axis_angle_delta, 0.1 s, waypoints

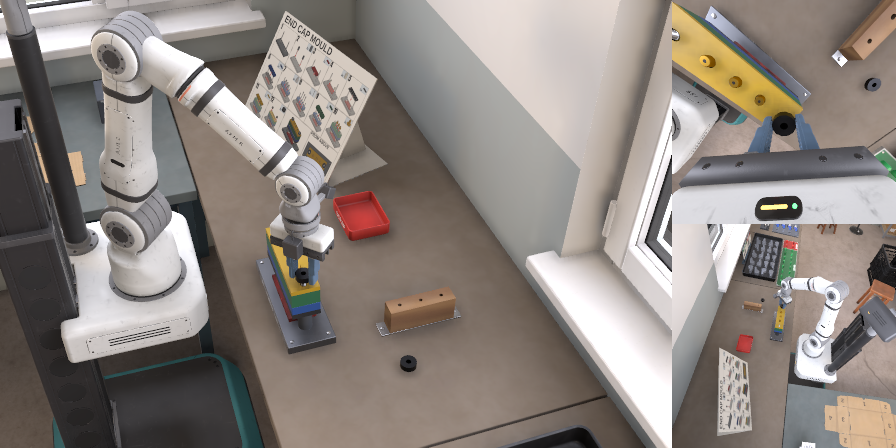R 346 -240 902, 0 0 -100, 72 -70 0, 32. Base. Camera 69 -1370 2015, 22 73 -65, 96 -29 0

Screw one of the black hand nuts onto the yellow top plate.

position: 0.0 0.0 -0.7; rotation: 0.00 0.01 -1.00 5.5; gripper: 0.0
base: 0.0 0.0 0.0
